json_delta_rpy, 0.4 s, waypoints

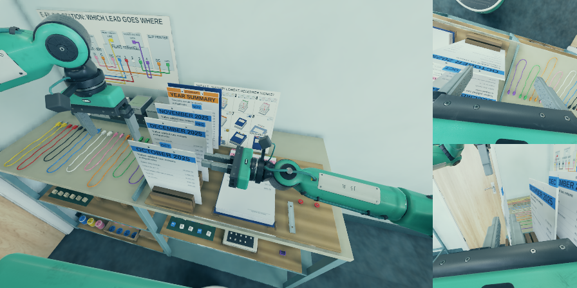R 454 91 294, 9 100 1, 100 -9 -2, 17. L 435 325 379, 0 0 -100, 0 100 0, 110. Base. Camera 136 15 680, 70 11 -70, 16 -99 0

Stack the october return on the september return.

{"right": {"position": {"x": 3.6, "y": 45.6, "z": -0.9}, "rotation": {"roll": -0.5, "pitch": -1.1, "yaw": 0.0}}, "left": {"position": {"x": -0.1, "y": -0.1, "z": 0.1}}, "base": {"forward": 0.1, "left": -0.1, "turn_left": 0.0}}
